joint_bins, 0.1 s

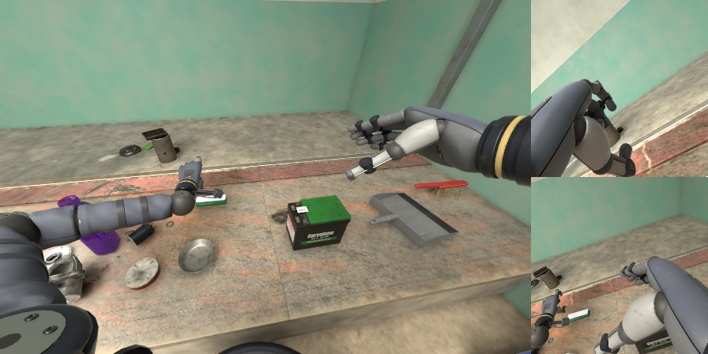R joints 76 36 -32 133 -113 85 -79, 423 -24 799, 9 82 -57, 99 -2 13, 96, tips 15 -12 123, 21 106 124, 4 106 125, -13 107 122, -28 104 102. L joints 53 74 -75 109 -19 -62 106, 608 461 505, 66 33 -67, -60 -30 -74, 33, tips 15 -14 110, 15 -80 111, 7 -44 75, -10 -41 66, -22 -40 59. Torso joints 214. Camera 132 28 940, 75 26 -61, 32 -95 0

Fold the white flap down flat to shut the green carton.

done
